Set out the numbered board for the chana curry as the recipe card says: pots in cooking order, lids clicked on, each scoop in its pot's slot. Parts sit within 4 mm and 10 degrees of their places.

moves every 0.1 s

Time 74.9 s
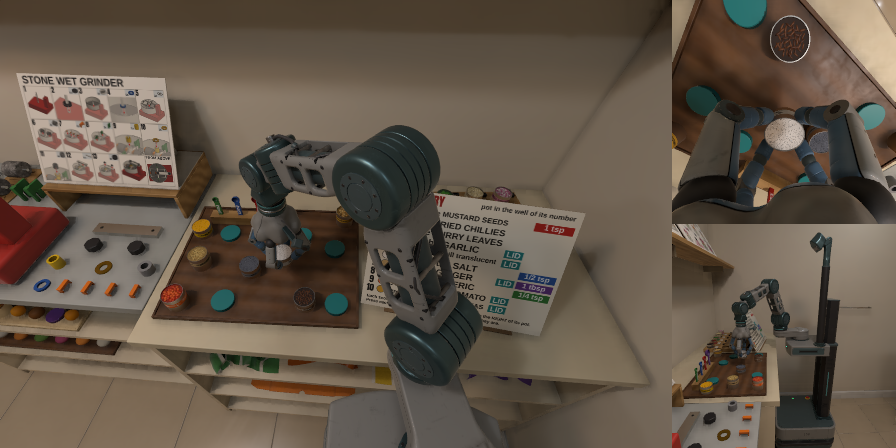C548 R468654366500600500401500515046t500469657i532500657m500533657r468500657e515558320 E505548

R533495546500504500500
R533495546500504500500
R533495546500503500500
R533495545501503500500
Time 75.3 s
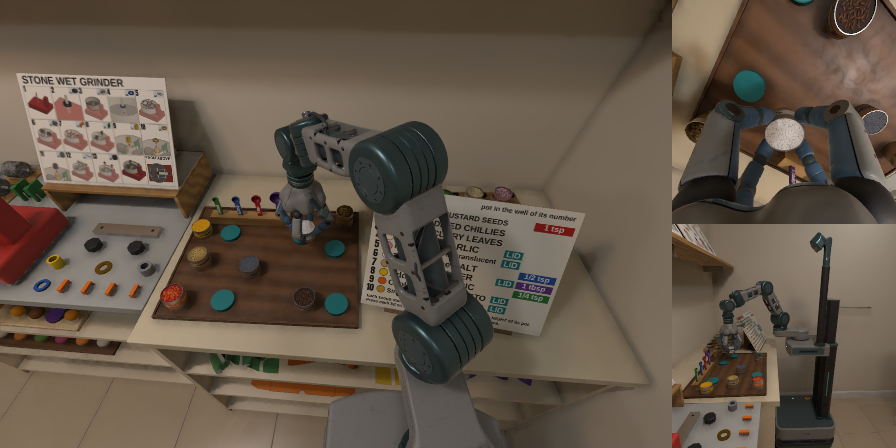C548 R482652385499600499402500520046t500469657i532500657m500533657r468500657e521562329 E505548

R534495545501504500500
R536495544501504500500
R538495542500504500500
R542495537501504500500
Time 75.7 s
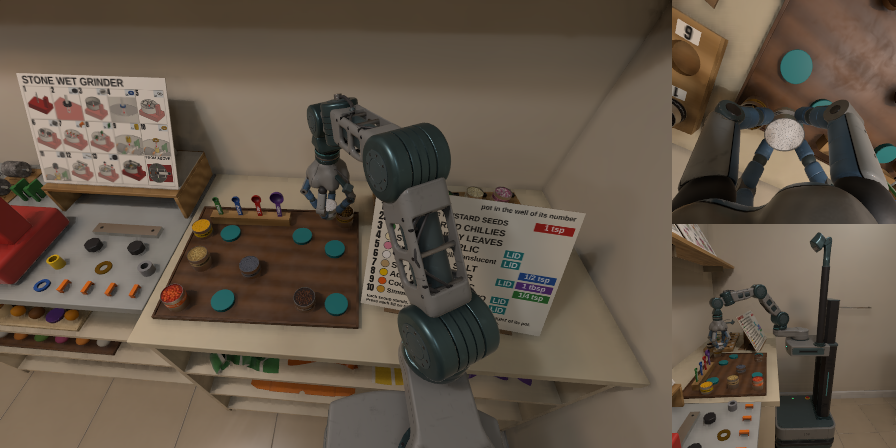C548 R497650403499600499403500526045t500469657i532500657m500533657r468500657e525568339 E505548

R547496530501504500500
R551497518501504500500
R554497505500504500500
R554498492500503499500
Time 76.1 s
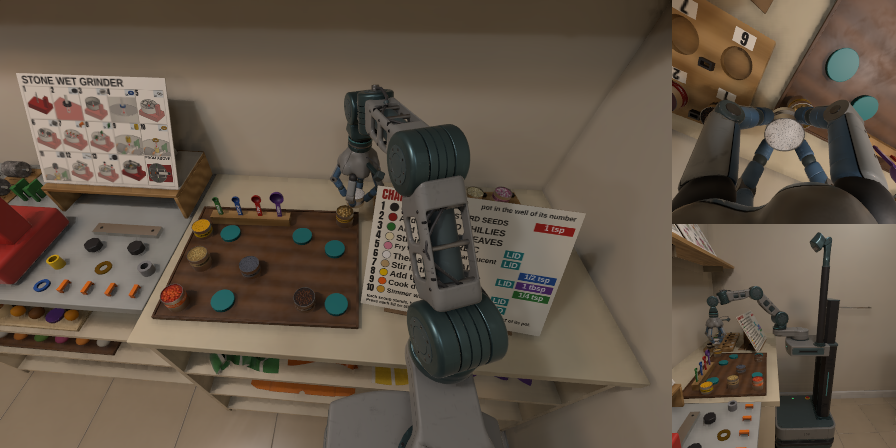C548 R517649411499600499405499531045t500469657i532500657m500533657r468500657e536569343 E505548

R554499483501503499500
R549506480501503500500
R542517481500503500500
R530526487499503500500
